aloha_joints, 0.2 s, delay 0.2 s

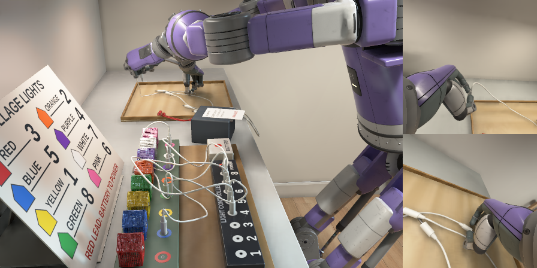R joints 95 66 -94 75 59 -89 134, 432 -552 8, 0 0 -100, -47 -88 0, 7, tips 17 31 106, 18 62 107, 6 43 74, -10 40 66. L joints 108 -5 -93 71 37 -51 120, 594 -256 173, 11 -66 -74, -98 -17 1, 1, tips 18 -34 107, 19 -56 108, 7 -45 63, -10 -43 56. Torso joints 423. Base. Camera 464 893 465, -4 -92 -40, -100 5 -1
[1.883, -0.086, -1.625, 1.233, 0.639, -0.897, 2.087, 0.01, 0.018, -0.034, 0.107, 0.019, -0.056, 0.108, 0.007, -0.045, 0.063, -0.010, -0.043, 0.056, 1.652, 1.156, -1.635, 1.303, 1.032, -1.560, 2.340, 0.08, 0.017, 0.031, 0.106, 0.018, 0.062, 0.107, 0.006, 0.043, 0.074, -0.010, 0.040, 0.066, 0.423, 0.000, 0.000, 0.000]

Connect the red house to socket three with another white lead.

[1.883, -0.087, -1.625, 1.232, 0.640, -0.896, 2.086, 0.00, 0.021, -0.055, 0.093, 0.024, -0.036, 0.094, 0.007, -0.045, 0.063, -0.010, -0.043, 0.056, 1.637, 1.145, -1.636, 1.286, 1.030, -1.545, 2.344, 0.08, 0.017, 0.030, 0.106, 0.017, 0.064, 0.108, 0.006, 0.043, 0.075, -0.010, 0.040, 0.066, 0.423, 0.000, 0.000, 0.000]
